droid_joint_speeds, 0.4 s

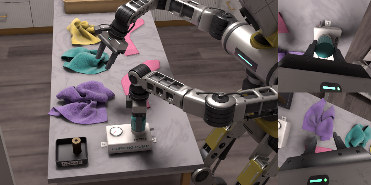R joints 99 67 -88 106 -103 85 23, 494 -344 1016, 39 -10 -91, 23 -95 21, 54. L joints 91 -4 -94 64 -87 87 -137, 469 -80 912, 0 0 -100, 43 91 0, 51. Torso joints 380. Base. Camera 948 860 1902, -35 -69 -63, -90 43 2

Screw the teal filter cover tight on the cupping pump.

[0.00, 0.00, 0.00, 0.01, 0.00, 0.00, 0.00, 0.51, 0.00, 0.01, 0.00, 0.01, 0.00, 0.00, 0.02, 0.40, 0.000, 0.001, 0.000, 0.000]
